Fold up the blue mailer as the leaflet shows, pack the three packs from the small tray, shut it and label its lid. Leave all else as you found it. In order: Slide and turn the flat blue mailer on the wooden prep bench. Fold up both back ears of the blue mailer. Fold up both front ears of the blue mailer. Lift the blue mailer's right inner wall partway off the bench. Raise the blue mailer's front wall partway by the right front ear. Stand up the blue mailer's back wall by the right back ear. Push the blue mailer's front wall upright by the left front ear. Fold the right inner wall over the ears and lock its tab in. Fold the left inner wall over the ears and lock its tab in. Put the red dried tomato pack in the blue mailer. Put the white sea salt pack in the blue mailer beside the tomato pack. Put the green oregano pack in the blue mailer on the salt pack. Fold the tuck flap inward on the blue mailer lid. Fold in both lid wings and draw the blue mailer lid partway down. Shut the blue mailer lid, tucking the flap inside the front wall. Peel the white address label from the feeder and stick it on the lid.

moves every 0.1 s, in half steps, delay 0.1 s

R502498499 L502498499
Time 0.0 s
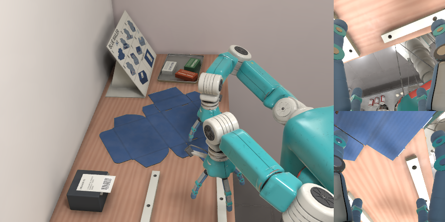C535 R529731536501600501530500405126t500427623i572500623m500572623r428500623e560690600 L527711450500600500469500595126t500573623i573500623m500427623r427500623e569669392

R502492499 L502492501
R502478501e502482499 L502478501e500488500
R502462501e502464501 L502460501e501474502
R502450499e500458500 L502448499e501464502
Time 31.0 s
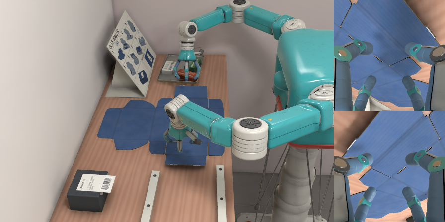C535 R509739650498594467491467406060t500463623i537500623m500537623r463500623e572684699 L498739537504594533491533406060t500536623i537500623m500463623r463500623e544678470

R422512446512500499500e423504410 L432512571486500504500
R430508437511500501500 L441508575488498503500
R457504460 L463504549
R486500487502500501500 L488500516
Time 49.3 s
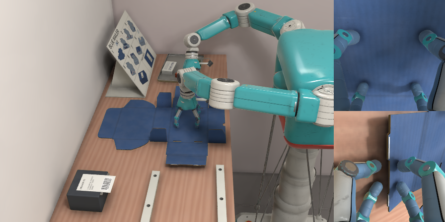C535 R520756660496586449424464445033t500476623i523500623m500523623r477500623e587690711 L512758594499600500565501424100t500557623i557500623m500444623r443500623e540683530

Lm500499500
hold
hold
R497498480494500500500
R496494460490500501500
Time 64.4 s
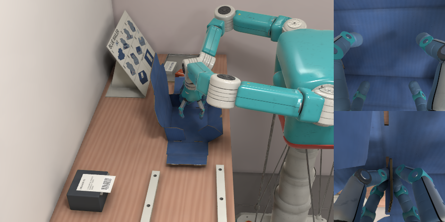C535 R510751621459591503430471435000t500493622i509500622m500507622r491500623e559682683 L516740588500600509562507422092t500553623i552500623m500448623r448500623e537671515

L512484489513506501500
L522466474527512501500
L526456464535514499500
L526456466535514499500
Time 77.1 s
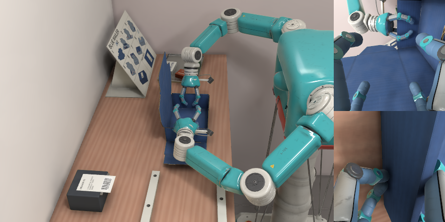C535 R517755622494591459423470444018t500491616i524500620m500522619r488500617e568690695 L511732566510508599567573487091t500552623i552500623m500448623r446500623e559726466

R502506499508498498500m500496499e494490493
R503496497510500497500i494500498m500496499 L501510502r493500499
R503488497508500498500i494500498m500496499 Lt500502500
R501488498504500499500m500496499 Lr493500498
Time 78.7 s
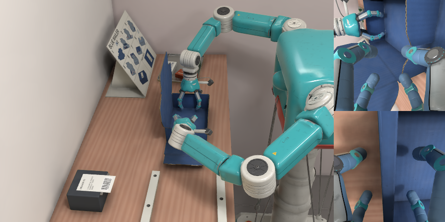C535 R517754620499600494422495438079t500453623i547500623m500547623r453500623e558682681 L508733549509551586565562456043t500528623i528500623m500472623r472500623e556702454

R500498494506500498500 L495518439466500503500t500495500i496500500m500504500r504500500
R500498494504500501500 L493520440464500505500t500491497i488500496m500512496r512500496
R501500496504500501500 L493518442464500505500t500504502i506500503m500494503r494500503
R503500495506500498500 L495518441466500503500t500503502
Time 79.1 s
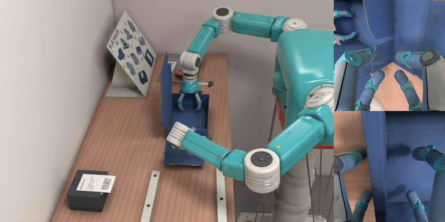C535 R517755619499600497422498438079t500453623i547500623m500547623r453500623e557682679 L507738537508569572564552443023t500519621i517500620m500483620r483500620e557696452

R500498494506500498500 L495520441466500503500t500504502i506500503r494500503
R500498492506500500500 L494524446470498504500
R500500494506500500500 L497536464480500503500e501490498
R503500495 L499550480
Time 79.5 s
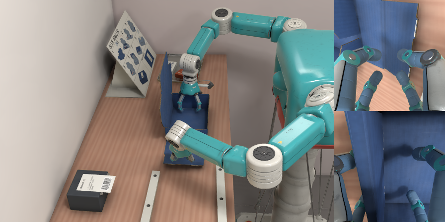C535 R516755618500600502422501438079t500453623i547500623m500547623r453500623e555682675 L505745524506585553563538432034t500524623i524500623m500477623r476500623e558690450

R503500495504500499500e495492487 L498556492502500499500
R500500494506500498500e494494483 L501554498
R500504494e495502487 L504532499504500499500
R501512498
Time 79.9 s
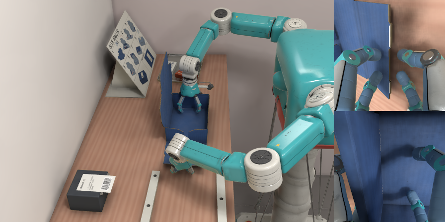C535 R516756617501600505422504438079t500453623i547500623m500547623r453500623e554681672 L505756523506584554563538433034t500524623i524500623m500477623r476500623e558694451

R502518501
R502518499
hold
Rm500500501
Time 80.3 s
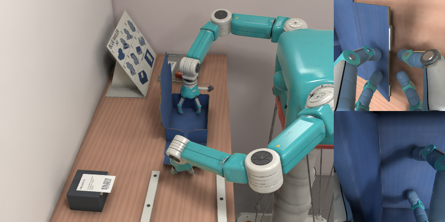C535 R516757617500600504421503438079t500453623i547500622m500546622r453500623e554682672 L505756523506584554564539433034t500523623i524500623m500476623r476500623e558695451

Ri500500502
R502514501504500499500t500500501m500501501
Ri499500502
Rm500501501
L496498501
hold
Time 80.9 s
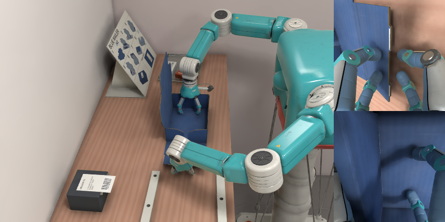C535 R516757617500600504422502438079t500453624i547500623m500546623r453500623e554682672 L505756523507584554564539433034t500523623i524500623m500476623r476500623e558695451

hold
hold
Ri499500502m500502501 L502498516
Rt500500499 L503498534502500501500
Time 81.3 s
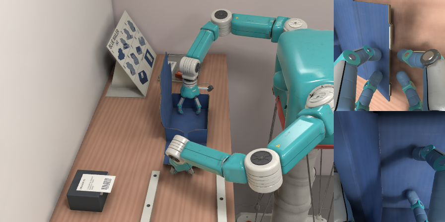C535 R516757617500600504422502438079t500453624i547500623m500546623r453500623e554682672 L505756524506584554564539433034t500523623i524500623m500476623r476500623e557695451

L505490544504500501500
L505480542504500499500
L504466538504500499500
L502454532
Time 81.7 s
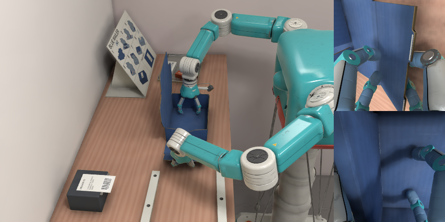C535 R516757617500600503422502438079t500453623i547500623m500546623r453500623e554682673 L506753532507582556563540434034t500524623i524500623m500476623r476500623e555696454

L504444532502500499500
Rm500503500 L504438538504500499500
Rr501500500 L506440548
L508446554
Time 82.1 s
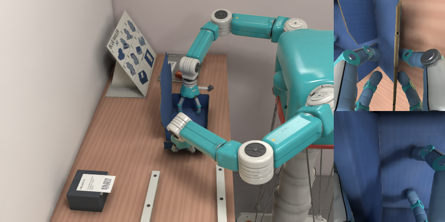C535 R516757617501600503422503438079t500453623i547500623m500546623r453500623e554682673 L507740541507581558564541435034t500524623i524500623m500476623r476500623e552690457

L507456558e478476528
L505468552
L504482532
Ri500500501m500503500 L501494512
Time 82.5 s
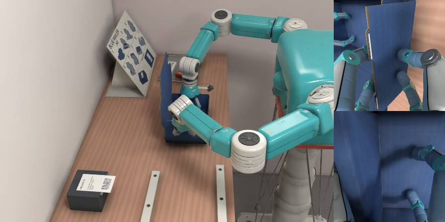C535 R516757617501600503421503438079t500453623i547500623m500546623r454500623e554682673 L508733551507581558564541435034t500524623i524500623m500476623r476500623e548687462

hold
hold
L494520462
L489536426r502500500
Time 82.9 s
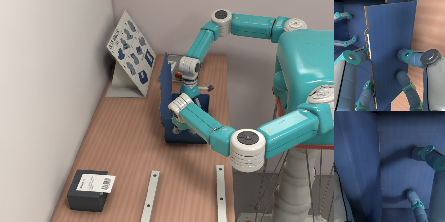C535 R516757617501600503422503438080t500453623i547500623m500547623r454500623e554682672 L508734549507581558564542435034t500524623i524500623m500476623r476500623e549687461

L489524408496500501500
Rr500500499 L489502408492500502500r501500500
L487490408486500502500e528474466
Rr499500500 L488492412482500501500r499500500
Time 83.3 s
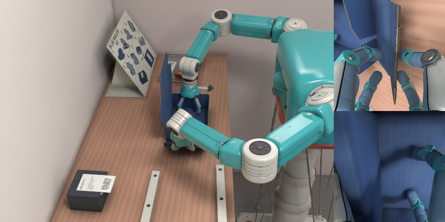C535 R516757617501600503422503438080t500453623i547500623m500547623r454500623e554682673 L506737531506583555563539433034t500524623i524500623m500476623r477500623e555688453

L492514438486500502500
L496542468
L497558490500500500500
R502514501 L498558501504500499500
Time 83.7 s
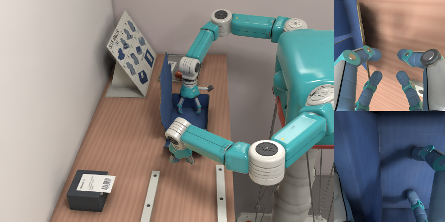C535 R516757617501600503422503438080t500453623i547500623m500547623r453500623e554682672 L505742520505587548563535431034t500524623i524500623m500476623r476500623e558686449

L499536502
hold
Rr501500500
hold
Ri501500501 L501494504t500504500i505500500m500495500r496500500
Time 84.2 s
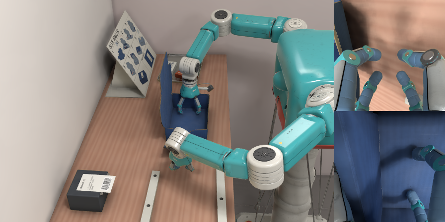C535 R516757617501600503422503438080t500453623i547500623m500547623r453500623e554682672 L505749520506587550563536431034t500524623i524500623m500476623r476500623e558691450

Rm500503501r501500501 L503472526496500501500t500513500i513500500m500487500r487500500
L505450550492500500500
L509444566488500501500e468464535
Rr501500500 L510448570486500502500e465464542
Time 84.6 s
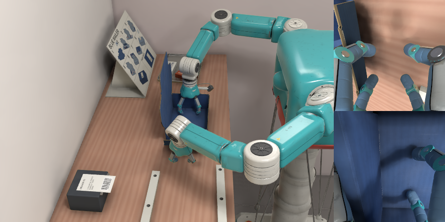C535 R516757617500600503422502438080t500453623i547500623m500547623r453500624e554682672 L506741529505589545563532429058t500536623i535500623m500465623r465500623e554686454

L509458574486500502500m500498500e462468551
L508470579488500501500m500498500
L511484582i501500500
Rm500504500 L509496576502500499500
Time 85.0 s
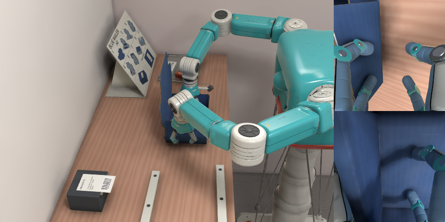C535 R516757617500600503422502438079t500453623i547500623m500547623r454500624e554682673 L507734546504593538563527427060t500537623i536500623m500464623r463500623e546681466

L509506566508500498500
L506510556512500499500i502500500
Rr500500499 L504516547m500499501
L504520538
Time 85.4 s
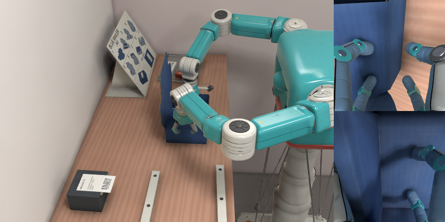C535 R516757617501600503422503438080t500453623i547500623m500547623r454500623e554682673 L509736557505590543563531429060t500537623i536500623m500463623r463500623e543684471

L504524532
Rr499500500 L502528524496500501500
L502530516484500502500i502500501
Ri501500502 L500526508474500503500
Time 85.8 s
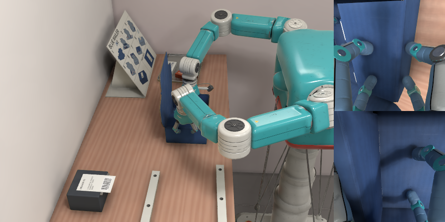C535 R516757617501600504421503438080t500453623i547500623m500547623r454500623e554682672 L509741563504591541563530428059t500537623i537500623m500464623r463500623e541687476

L499516504480500501500
L500506500
Li499500500m500499500
hold
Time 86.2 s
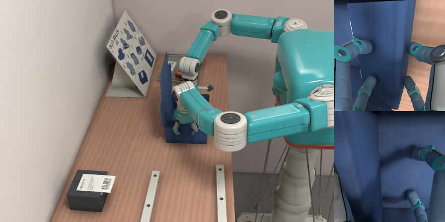C535 R516757617501600503422503438081t500453623i546500623m500548623r453500623e554682672 L510743564503595531563522425061t500537623i538500624m500463623r463500623e539685482

L499502498496500501500i498500500
Ri502500501m500502500 L500512500486500502500
L499522502474500503500i498500499e490484542
Rm500501501r500500501 L499530502472500503500i498500499m500501500
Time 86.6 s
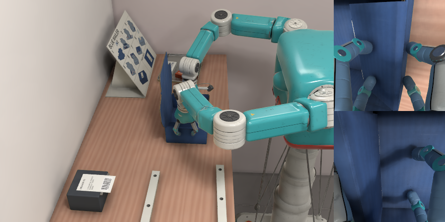C535 R516757617501600503421503438081t500453623i546500623m500548623r453500623e554682672 L510745564503597525563518424061t500537623i538500623m500462623r463500623e538685484

L498534501476500504500
Rm500500501 L499538498482500503500i498500500
L500534500488500501500
L499522498
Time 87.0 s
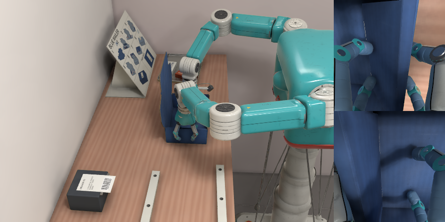C535 R516757617500600503422502438081t500453623i547500623m500548623r453500624e554682672 L510753564501600508562506422061t500537623i537500623m500463623r463500623e536685494

Rm500499500r501500500 L499508498498500501500
hold
Ri502500501
Lt500496500i500500501r504500500
Rm500498500 L498498494510500499500t500488500r512500500
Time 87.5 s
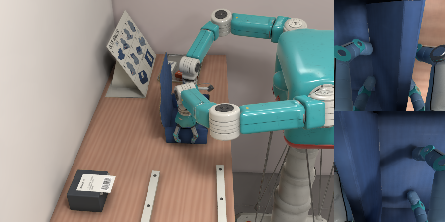C535 R516757617501600503422502438081t500453623i547500623m500548623r453500624e554682672 L510755564501600507562505422061t500537623i537500623m500463623r463500623e536685495

Rr501500499 L497496488522500498500t500488500r512500500
L496496486528500497500t500496499i490500498m500510498r507500498
L497496488528500497500t500488494i469500488m500530489r519500491
Rm500497500 L497496488528500497500t500479488i457499477m501542478r531499481
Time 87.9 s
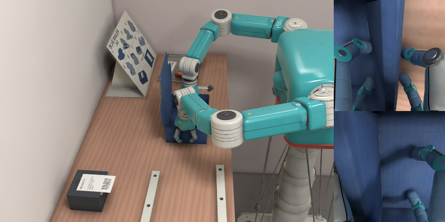C535 R516757617501600503422503438081t500453623i547500623m500548623r454500623e554682672 L509754562502597523562517424048t500528623i534500623m500466623r473500623e538689484

Ri502500501 L499496488526500495500t500477486i464500478m500536478r533500478
L499494490516500498500t500483490i470500481m500530481
Lt500487493i475500485m500525485
Lt500493496i482500489m500518489r523500485
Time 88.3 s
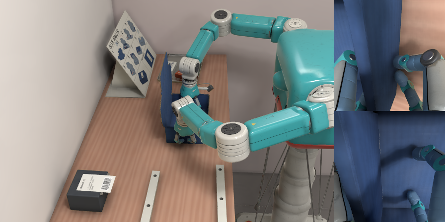C535 R516757617501600503422503438080t500453623i547500623m500547623r454500623e554682672 L509755560504593536563526427014t500513615i514500616m500486616r483500618e541692478

Rm500498501
Rr499500501 Li481500488m500519488
hold
L501496504t500494497i486500491m500514491r518500489
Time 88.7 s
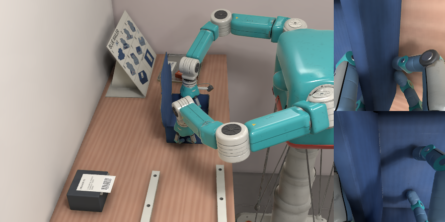C535 R516757617500600503422502438080t500453623i547500623m500547623r453500623e554682672 L509754560504593536563526427014t500513615i514500617m500486617r483500618e541692478

L501506502506502498500t500498499i495500497m500505497r507500497
Ri501500502 L502516499508502498500t500501500i501500500m500499500r499500500
L501524498510500499500
L501532498508500498500e506520490
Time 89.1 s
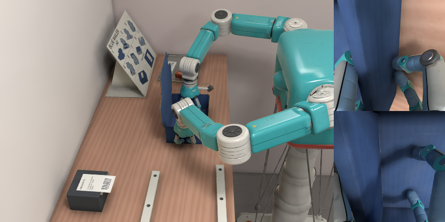C535 R516757617500600503422502438080t500453623i547500623m500547623r453500624e554682672 L509755560504592539563528428017t500514615i516500618m500484618r483500617e541693477

Ri500500501 L501528496
hold
Ri501500501r501500499 L501516498498500499500i497500499
L502506499492500500500i496500499m500503499
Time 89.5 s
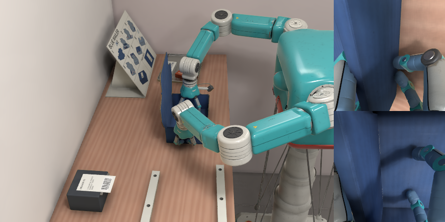C535 R516757617500600503421502438079t500453623i547500623m500546623r453500623e554682672 L509756561503591540563529428019t500515615i518500618m500483618r482500618e541693477

L502496501489500499500i496500499
L503488503490500501500i496500499m500503499r501500501
L502486501m500503499
hold
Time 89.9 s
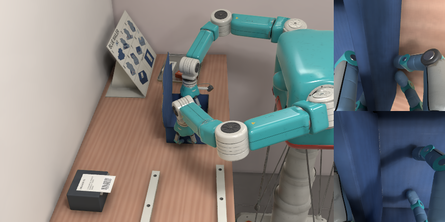C535 R516757617500600503422502438079t500453623i547500623m500546623r454500623e554682672 L509754561503594534563525426018t500516616i515500617m500485617r481500619e540691479

Rm500499500 L500496500r502500499
Rr499500501 Lt500498499m500502499
R503508503t500496501i505500501m500503500r495500501 Lt500501500i502500499m500498500r499500499
R505476503504500501500t500491500i511500500m500509500r489500500 L500496500496500499500t500517504i518500503m500482503r485500502
R505438503501500502500i512500500m500511500 L500496500494500500500t500532506i532500504m500468504r471500503
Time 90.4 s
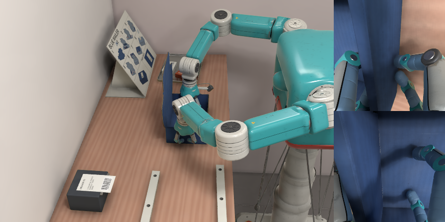C535 R516756617501600504422503438086t500449623i551500624m500549623r449500624e554681673 L509754561503594533563524426026t500520617i519500618m500481618r478500619e540690480

R502408499i506500500m500507500r495500500 L502496499492500500500i529500504m500472504r476500503
R504404501498500501500i500500499m500502500r499500500e511446510 L504496499492502502500t500514502i517500502m500483502
R503408503496502499500r501500500 L502498499492502502500i506500501m500494501r495500501
R505418513496504499500 L502498499492500500500r498500501
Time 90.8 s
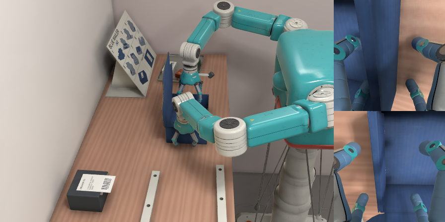C535 R517739617500600502421501438097t500445623i556500623m500556623r444500623e556673675 L509754561503596528562520424078t500546622i546500622m500455622r455500622e539689481

R512446545498510501500 L502496499492500500500t500500501
R520474577498516501500 L502496499492500502500
R526492599500522500500 L502498499490500503500
R526500607500522500500e559492576 L502496499490500503500
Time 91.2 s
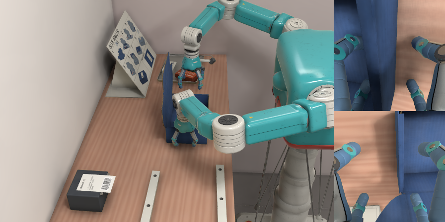C535 R520729632500600500415500448097t500445623i555500623m500556623r445500623e565667688 L509754560502598521562515423079t500546623i546500623m500454623r454500623e538687485

R520504609500522500500 L502484499490500501500
R512506609500522500500 L502466501490500501500
R501510607500520500500 L503442503486500502500t500501500
R493510607500518500500 L502420506482502503500
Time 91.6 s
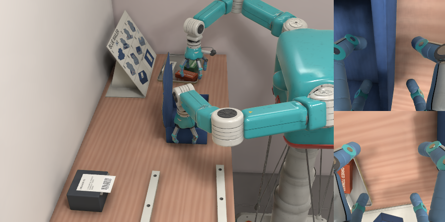C535 R522731656500600500407500462097t500445623i555500623m500556623r445500623e577667701 L509747560502599513562509422079t500546623i546500623m500454623r454500623e537682488

R484512607502516499500 L503412503482500503500e499436529
R478514607502516499500 L503416495484500502500e503440520
R476516605500514500500 L501442463488500501500
R476516597500514500500e513506509 L497470431494500502500
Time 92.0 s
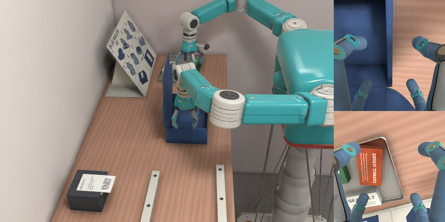C535 R518734676500600500404500472097t500445623i555500623m500556623r445500623e582669706 L509731559500600502561502421080t500547623i546500623m500454623r454500623e537672492

R486508557e505502503 L496490406
R495498520 L495498394
L497502391
L497502400
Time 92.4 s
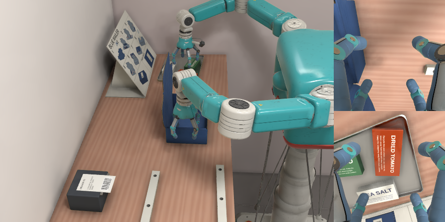C535 R515736687501600500403501477097t500445623i555500623m500556623r445500623e584670707 L508730536500600501562501421080t500547623i546500623m500454623r454500623e544670473

L499502438
L501498479
R502498499
hold
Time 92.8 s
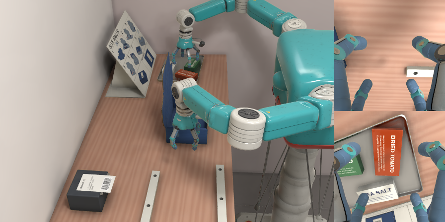C535 R515736687501600500403501477097t500445623i555500623m500556623r445500623e584670707 L507730528500600501561501421080t500547623i546500623m500454623r454500623e547670467

hold
hold
hold
R504496499
R504496499 L504496499
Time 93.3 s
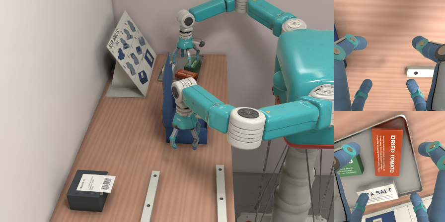C535 R515736687500600500403501477097t500445623i555500623m500556623r445500623e584670707 L507730528500600500562500421080t500547623i546500623m500454623r454500623e547670467

hold
hold
hold
R505536503501502502500
R509574504 L502498499
